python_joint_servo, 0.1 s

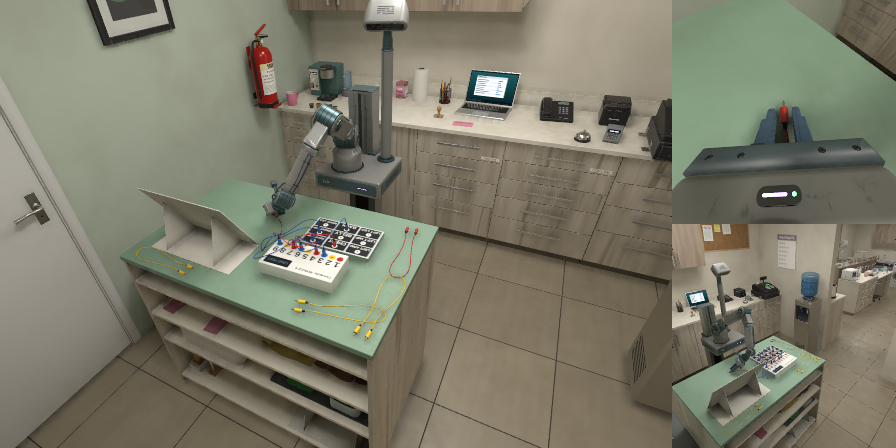R joints -20 53 -29 104 -26 55 -44, 482 -170 29, -38 -66 -64, -87 49 0, 22. Torso joints 570. Base. Camera 1626 830 996, -70 -41 -58, -47 88 -6
arm.servo_j([-0.342, 0.922, -0.512, 1.809, -0.451, 0.955, -0.775])
arm.gripper.move(0.022)
torso.move(0.570)
base.move(0.000, 0.000, 0.000)

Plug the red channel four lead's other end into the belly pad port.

arm.servo_j([-0.335, 0.949, -0.509, 1.811, -0.452, 0.927, -0.762])
